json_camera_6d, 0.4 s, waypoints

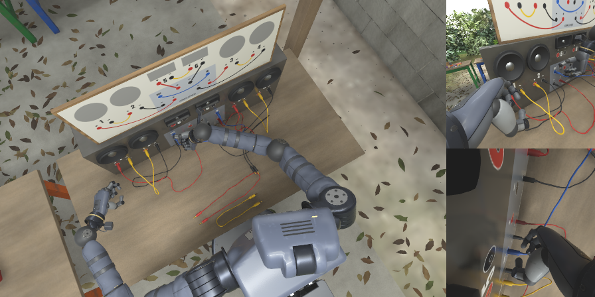R -213 -43 1271, -91 8 41, 42 19 89, 13, tips 18 28 107, 17 67 108, 6 43 75, -10 40 68, -22 39 59. L -420 181 1149, 44 -15 89, 26 96 3, 12, tips 17 -28 106, 17 -66 108, 7 -44 74, -10 -40 66, -21 -39 60. Base. Camera 1355, 0 -29 -96
{"right": {"position": [-0.213, -0.043, 1.271], "rotation": [0.006, -0.978, 0.209, 0.423, 0.192, 0.886], "gripper": 0.013, "thumb": [0.018, 0.028, 0.107], "index": [0.017, 0.067, 0.108], "middle": [0.006, 0.043, 0.075], "ring": [-0.010, 0.040, 0.068], "little": [-0.022, 0.039, 0.059]}, "left": {"position": [-0.420, 0.181, 1.149], "rotation": [0.859, -0.218, -0.463, 0.263, 0.964, 0.035], "gripper": 0.012, "thumb": [0.017, -0.028, 0.106], "index": [0.017, -0.066, 0.108], "middle": [0.007, -0.044, 0.074], "ring": [-0.010, -0.040, 0.066], "little": [-0.021, -0.039, 0.060]}, "base": [0.000, 0.000, 0.000]}

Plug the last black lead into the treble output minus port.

{"right": {"position": [-0.138, -0.021, 1.233], "rotation": [-0.426, -0.902, 0.067, 0.387, -0.115, 0.915], "gripper": 0.011, "thumb": [0.017, 0.028, 0.107], "index": [0.017, 0.065, 0.108], "middle": [0.006, 0.044, 0.075], "ring": [-0.010, 0.040, 0.067], "little": [-0.021, 0.039, 0.059]}, "left": {"position": [-0.418, 0.180, 1.148], "rotation": [0.860, -0.218, -0.462, 0.263, 0.964, 0.035], "gripper": 0.011, "thumb": [0.017, -0.028, 0.107], "index": [0.017, -0.066, 0.108], "middle": [0.007, -0.044, 0.074], "ring": [-0.010, -0.040, 0.066], "little": [-0.021, -0.039, 0.059]}, "base": [0.000, 0.000, 0.000]}
